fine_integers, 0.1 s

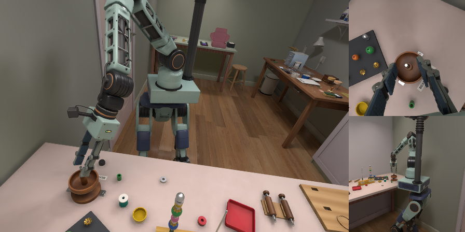R 495 -356 916, 24 -41 -88, -86 -51 0, 45. Base. Camera 915 -210 1389, -80 24 -55, 21 97 13
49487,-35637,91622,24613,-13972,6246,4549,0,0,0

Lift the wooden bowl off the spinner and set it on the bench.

49476,-35656,90442,24601,-13982,6253,3796,-4,5,0
